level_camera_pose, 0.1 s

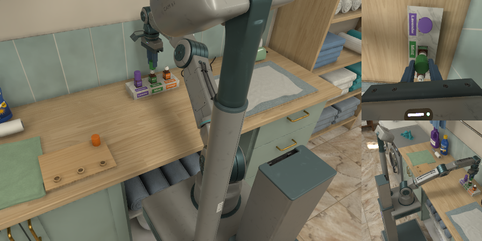R -109 634 1171, 0 100 -1, -63 1 77, 29. Base. Camera 778, 3 64 77, 100 -4 0
R473659543500600499437501577029 B500500500

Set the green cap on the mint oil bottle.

R473659543500600499435501576000
